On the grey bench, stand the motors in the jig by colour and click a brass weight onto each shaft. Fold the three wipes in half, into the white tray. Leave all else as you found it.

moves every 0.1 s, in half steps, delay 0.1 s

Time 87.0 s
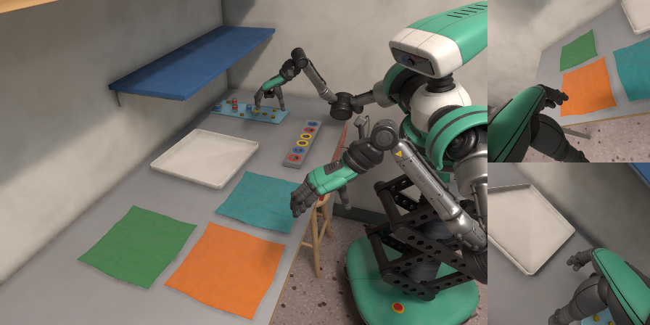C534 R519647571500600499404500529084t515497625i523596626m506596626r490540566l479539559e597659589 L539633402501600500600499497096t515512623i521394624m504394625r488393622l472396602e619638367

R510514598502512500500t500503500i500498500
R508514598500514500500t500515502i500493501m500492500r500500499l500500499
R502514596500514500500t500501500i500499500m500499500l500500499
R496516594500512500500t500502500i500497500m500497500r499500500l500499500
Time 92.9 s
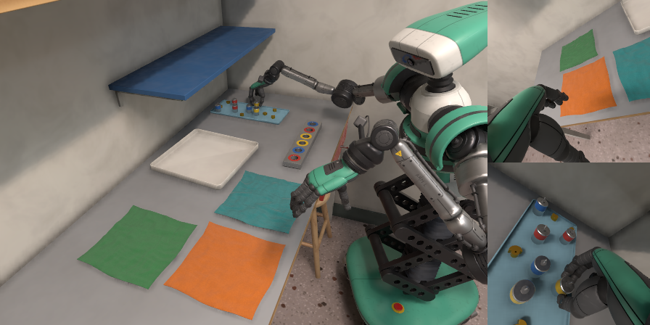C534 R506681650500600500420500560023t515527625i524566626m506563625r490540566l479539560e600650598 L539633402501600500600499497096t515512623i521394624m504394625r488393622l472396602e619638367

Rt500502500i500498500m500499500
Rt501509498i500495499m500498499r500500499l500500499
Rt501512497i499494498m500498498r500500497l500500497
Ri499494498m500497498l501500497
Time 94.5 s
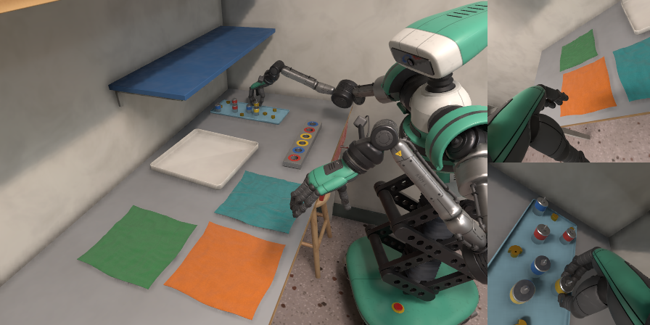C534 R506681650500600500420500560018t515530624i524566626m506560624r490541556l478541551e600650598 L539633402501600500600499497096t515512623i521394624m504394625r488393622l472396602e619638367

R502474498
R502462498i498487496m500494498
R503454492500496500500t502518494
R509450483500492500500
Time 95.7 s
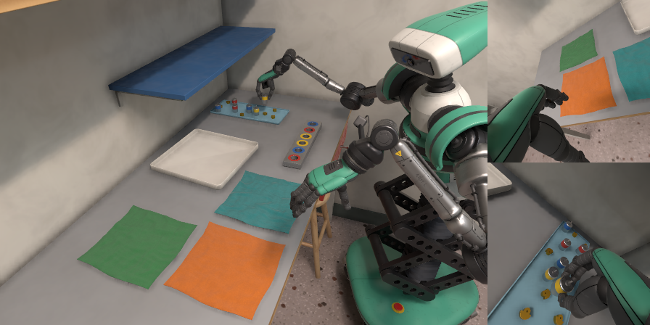C534 R518664628499600501405499532017t515530624i524566626m506560625r490543556l478542551e614657603 L539633402501600500600499497096t515512623i521394624m504394625r488393622l472396602e619638367

R543492421498466500500
R543492421498468500500
R543494421498470498500
R545498421498474498500
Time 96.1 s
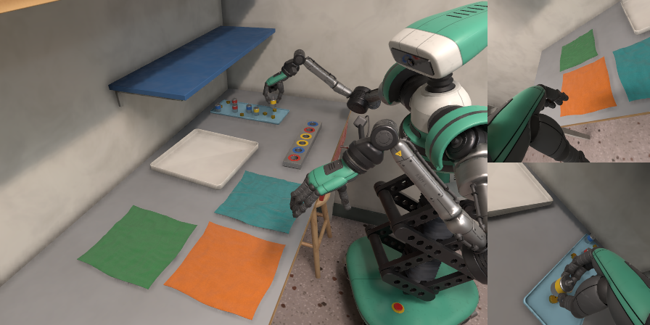C534 R527662613499600500401499510017t515530624i524566626m506560625r490543556l478542551e621661602 L539633402501600500600499497096t515512623i521394624m504394625r488393622l472396602e619638367

R547502423498476498500
R549504425498480498500
R549506425500480498500
R549506425500482498500
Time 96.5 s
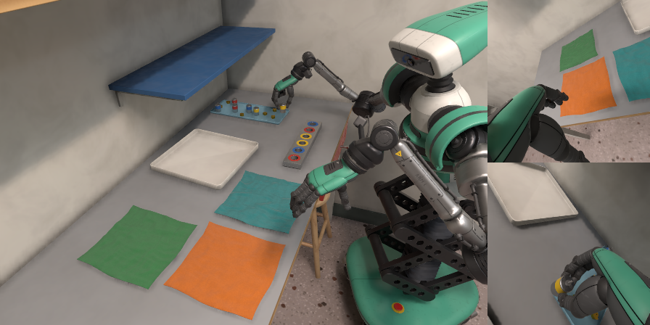C534 R537663598499600500400500495017t515530624i524566626m506560625r490543556l478542551e627666600 L539633402501600500600499497096t515512623i521394624m504394625r488393622l472396602e619638367

R549506425498482500500
R549506425498482500500
R549508425498482498500
R547508429498482498500
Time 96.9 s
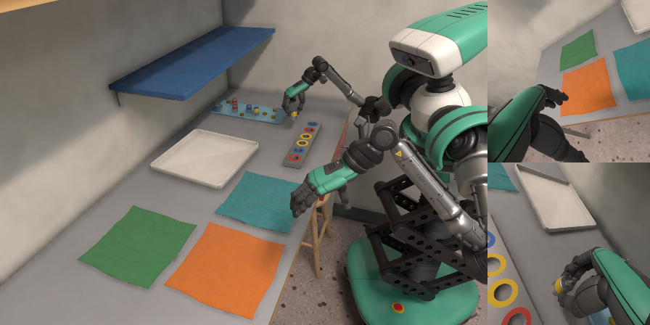C534 R547664583499600501402499482017t515530624i524566626m506560625r490543556l478542551e633671597 L539633402501600500600499497096t515512623i521394624m504394625r488393622l472396602e619638367

R542510435498484498500e521522479
R537514446498486498500e521522479
R527518458500490500500
R518522473500494500500
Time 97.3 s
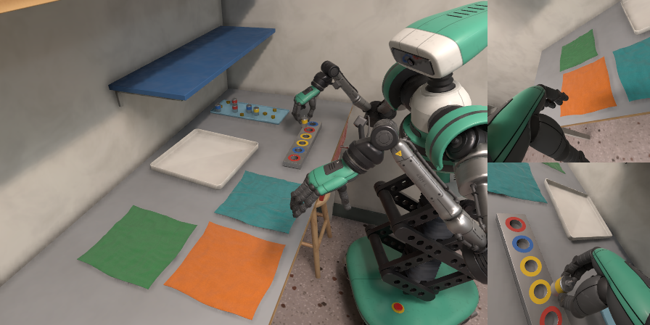C534 R555666571500600500404500472017t515530624i524566626m506560625r490543556l478542551e638675593 L539633402501600500600499497096t515512623i521394624m504394625r488393622l472396602e619638367

R509518485
R504514494498498498500
R502508498
hold
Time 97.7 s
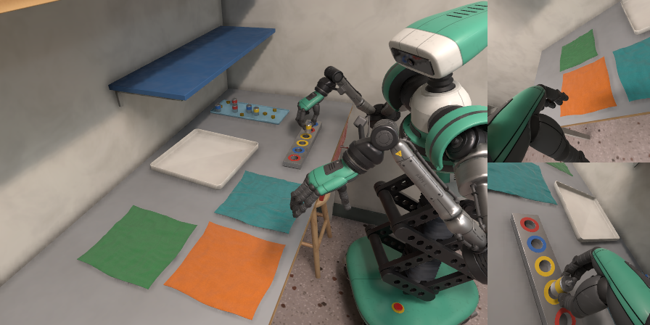C534 R557670568500600500405500470017t515530624i524566626m506560625r490543556l478542551e640677592 L539633402501600500600499497096t515512623i521394624m504394625r488393622l472396602e619638367

hold
hold
R498502502500500502500
R498506504
R496510506500500504500
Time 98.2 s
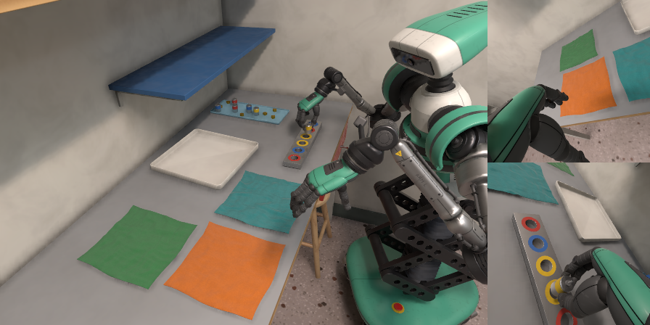C534 R557671568499600500405499470017t515530624i524566626m506560625r490543556l478542551e641677591 L539633402501600500600499497096t515512623i521394624m504394625r488393622l472396602e619638367

R495512508498500504500
R495516508498500504500
R496516506498500504500
R498514504
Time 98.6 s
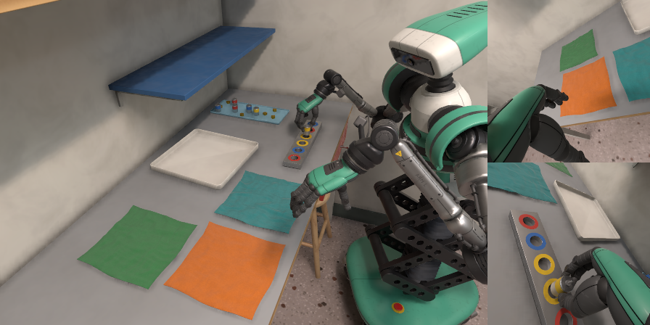C534 R556674570497600499405497470017t515530624i524566626m506560625r490543556l478542551e644678589 L539633402501600500600499497096t515512623i521394624m504394625r488393622l472396602e619638367

hold
R500502500
hold
hold
Ri498486495m500495498
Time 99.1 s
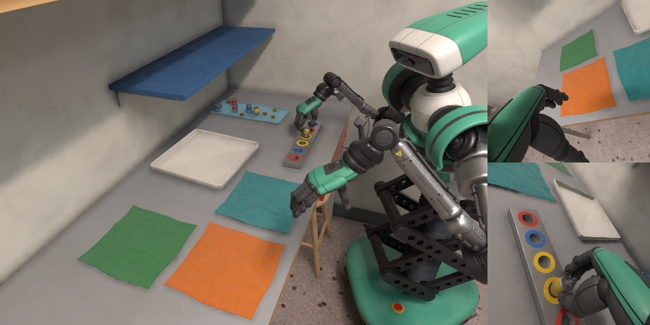C534 R555675570496600499405496470017t515530624i524566626m506560625r490543556l478542551e645679589 L539633402501600500600499497096t515512623i521394624m504394625r488393622l472396602e619638367

hold
R502500500
R502502500
R502502500
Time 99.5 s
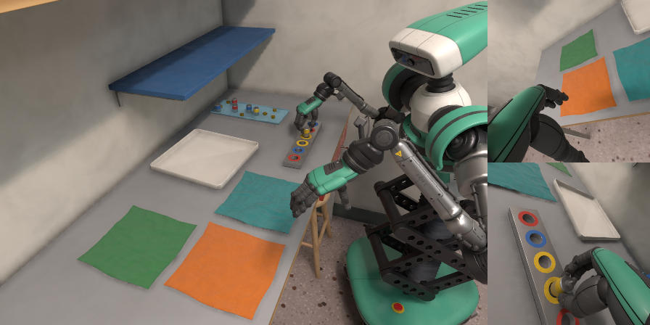C534 R556675570496600499405496470017t514530624i524565625m506560625r490543556l478542551e645679589 L539633402501600500600499497096t515512623i521394624m504394625r488393622l472396602e619638367

R502502500
R500504500
R500504500
R500506500
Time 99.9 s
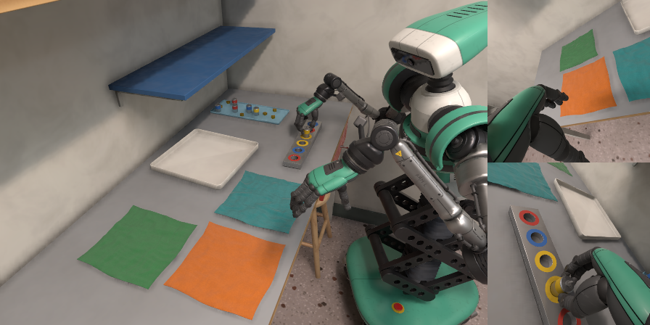C534 R556676570496600499405496470017t514530624i524565625m506560625r490543556l478542551e646679588 L539633402501600500600499497096t515512623i521394624m504394625r488393622l472396602e619638367

R500506500
R500508500
R500508500
R500510500
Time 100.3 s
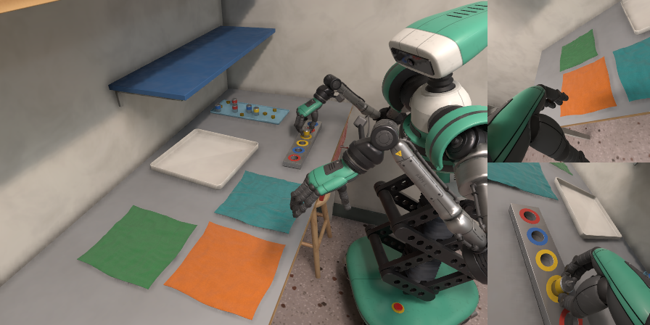C534 R556678570496600499405496470017t514530624i524565625m506560625r490543556l478542551e647679588 L539633402501600500600499497096t515512623i521394624m504394625r488393622l472396602e619638367

R500508500
R500506500
hold
R500502500
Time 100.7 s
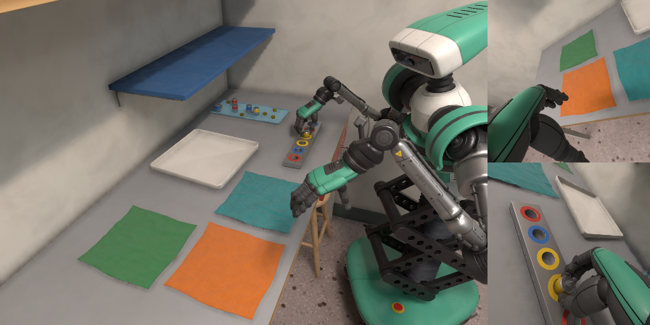C534 R556679570496600499405496470017t514530624i524565625m506560625r490543556l478542551e648679587 L539633402501600500600499497096t515512623i521394624m504394625r488393622l472396602e619638367

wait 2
Rt502509498i499493498m500497499
Rt500499500i500499500m500499500
Ri500501500m500501500
Rt500498500i500501500m500502500
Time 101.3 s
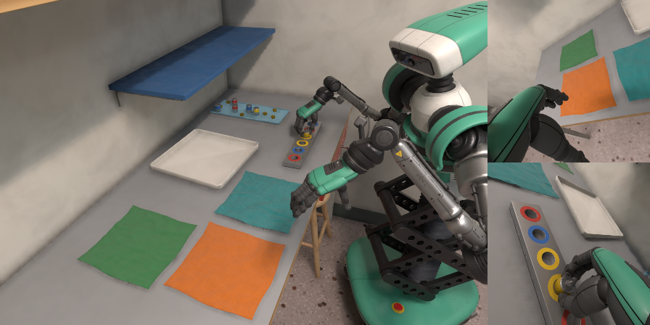C534 R555679570496600499405496470019t514529624i524566626m506560625r490543556l478542551e647679587 L539633402501600500600499497096t515512623i521394624m504394625r488393622l472396602e619638367

R502502500t500498500i500502500m500502500
Rt500497500i500502500m500503500
Rt500489500i499508499m500511500r500500503l500499503
Rt501483500i499511499m500515500r500499504
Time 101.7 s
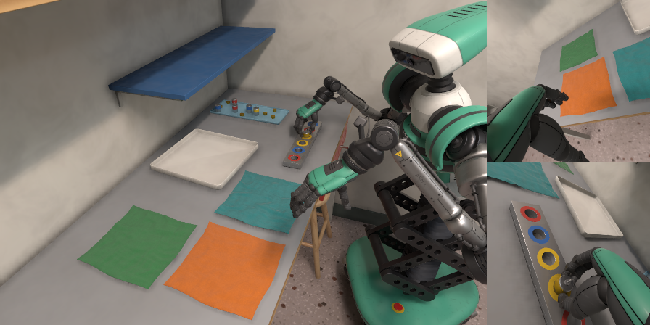C534 R556679570496600499405496470023t514529623i524569626m506563625r490543556l478542551e648679587 L539633402501600500600499497096t515512623i521394624m504394625r488393622l472396602e619638367

Rt501482501i500508500r500498507l501498506
Rt501485500i500503500l500499503
Rt501490500r500500504l500500503
Rr500500502l500500502
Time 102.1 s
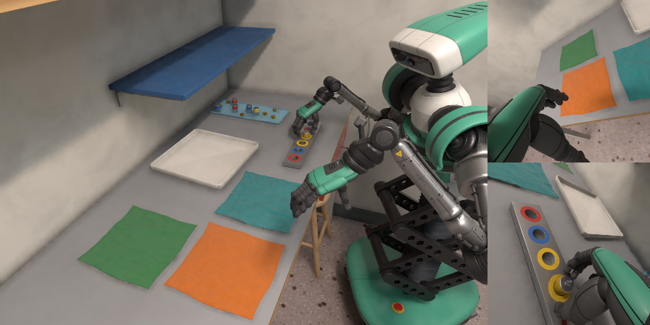C534 R556679570496600499405496470051t515512624i524578625m506577625r490541563l478540556e648679587 L539633402501600500600499497096t515512623i521394624m504394625r488393622l472396602e619638367

Rt500497501r500500502
Rt500499501
Rt500500501r500500502l501500501
Rt500501500
Rt500502500
R500502500t499500500i500503500m500503500l500499501
R500496500
R500486502t499503500i500501500m500501500
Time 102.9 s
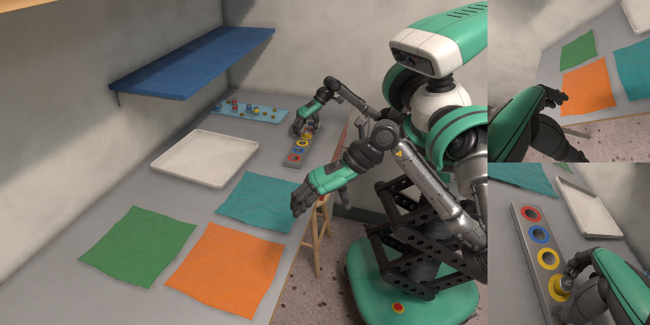C534 R556679570497600499405496470054t515510624i524579625m506579625r490541566l479539559e647679587 L539633402501600500600499497096t515512623i521394624m504394625r488393622l472396602e619638367

R498472504t500506500i500497500m500497500r500500499
R496462506t501512499i500493500m500493499r500500497l501500498
R489456515500502500500t500502500i500499500m500499500r500499500l501500500
R481458523t499500500i500501500
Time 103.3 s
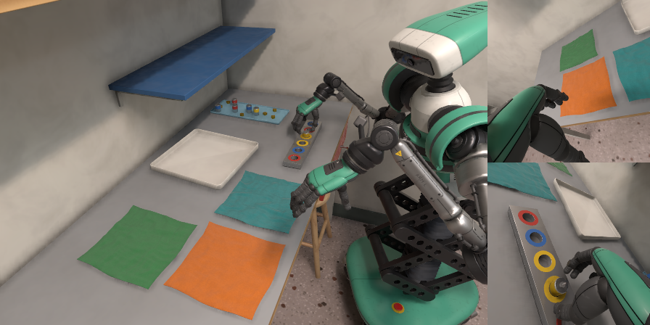C534 R555673571496600499405496470042t515518624i524576625m506575625r490541565l479539559e643677590 L539633402501600500600499497096t515512623i521394624m504394625r488393622l472396602e619638367

R468464538500504498500t500497500l500500501
R459474551500506498500t500499500
R450482565500508498500
R445490572502508498500
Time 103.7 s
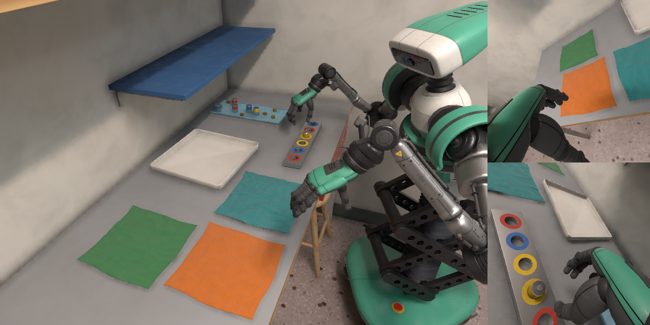C534 R548667579497600498404497473047t515516624i524578625m506578625r490540566l479539559e634672596 L539633402501600500600499497096t515512623i521394624m504394625r488393622l472396602e619638367

R441494574502508500500
R441494576502508500500
R441494578500508500500e455472515
R439496578502506500500
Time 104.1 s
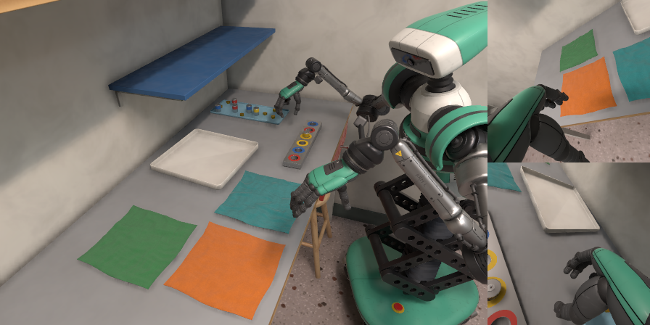C534 R536666594499600499402499478047t515516624i524578625m506578625r490540566l479539559e625666600 L539633402501600500600499497096t515512623i521394624m504394625r488393622l472396602e619638367

R439500578502506500500
R441500580502506500500
R443504580
R443506580
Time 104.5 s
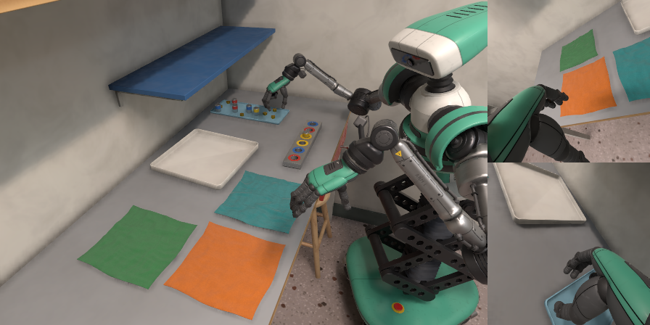C534 R524666609500600499402500481047t515516624i524578625m506578625r490540566l479539559e616659602 L539633402501600500600499497096t515512623i521394624m504394625r488393622l472396602e619638367

R445510578502502502500
R447510576
R452514567
R456516557
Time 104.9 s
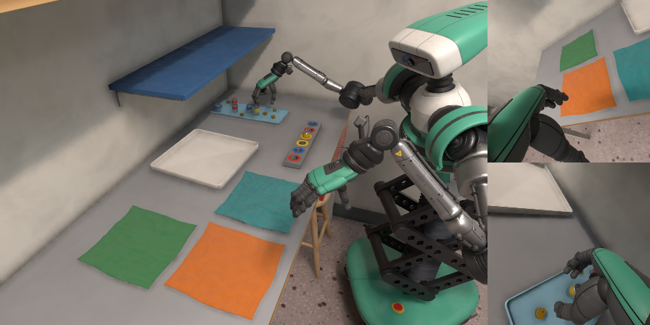C534 R512668624500600499402500481047t515516624i524578625m506578625r490540566l479539559e605650602 L539633402501600500600499497096t515512623i521394624m504394625r488393622l472396602e619638367

R465516540
R474514528502502502500
R483512515
R490508507
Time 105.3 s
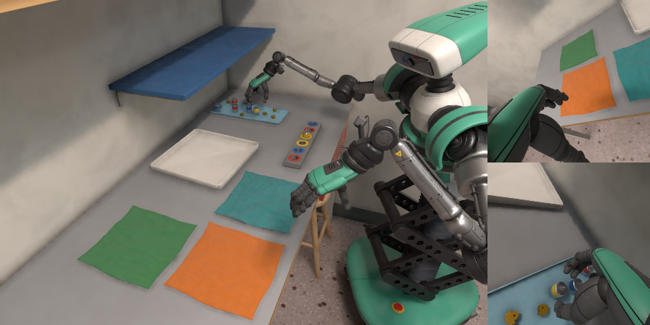C534 R506671631500600499402500482047t515516624i524578625m506578625r490540566l479539559e599645600 L539633402501600500600499497096t515512623i521394624m504394625r488393622l472396602e619638367

R496504502
hold
hold
hold
R498504500
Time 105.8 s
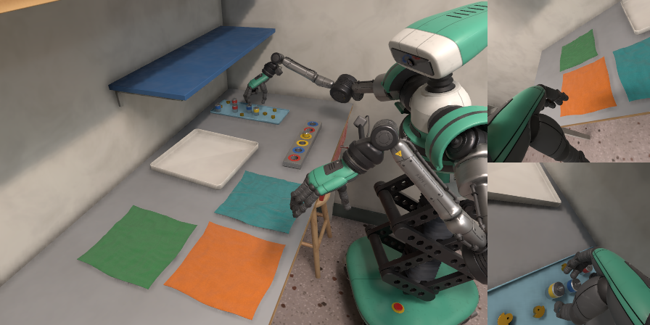C534 R505672632500600500402500482047t515516624i524578625m506578625r490540566l479539559e598645600 L539633402501600500600499497096t515512623i521394624m504394625r488393622l472396602e619638367

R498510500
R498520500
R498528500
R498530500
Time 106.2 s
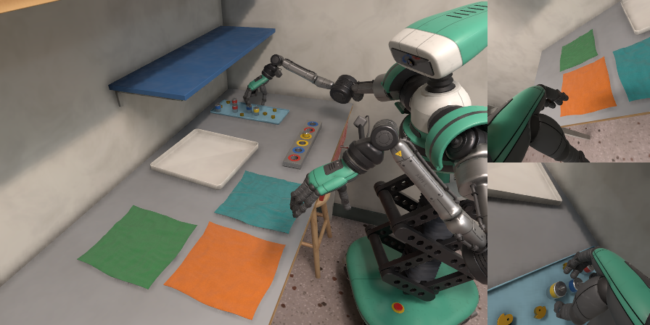C534 R504675632500600500402500482047t515516624i524578625m506578625r490540566l479539559e598646599 L539633402501600500600499497096t515512623i521394624m504394625r488393622l472396602e619638367

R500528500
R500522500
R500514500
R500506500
